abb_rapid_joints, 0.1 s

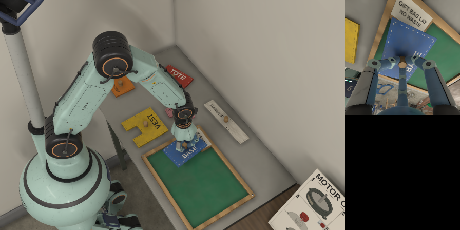R joints 13 22 123 2 26 70, 374 -96 86, 0 -1 -100, 8 -100 1, 13, tips 0 -14 145, 12 8 146, -12 8 146. Torso joints 276. Base. Camera 15 -823 1425, 23 53 -81, 89 -46 -4
MoveAbsJ [13.3,22.2,123.4,2.4,26.5,70.1], vmax, fine, tool0;
g_MoveTo 13.0;
Set_thumb [0.0,-14.5,145.4];
Set_index [12.4,7.5,145.9];
Set_middle [-12.4,7.7,146.0];
Set_torso [276.4];
Set_base [0.0,0.0,0.0];

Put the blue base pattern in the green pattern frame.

MoveAbsJ [11.7,21.4,126.6,3.0,24.4,78.0], vmax, fine, tool0;
g_MoveTo 18.9;
Set_thumb [0.0,10.3,130.6];
Set_index [-19.2,-10.9,120.6];
Set_middle [18.4,-10.6,120.1];
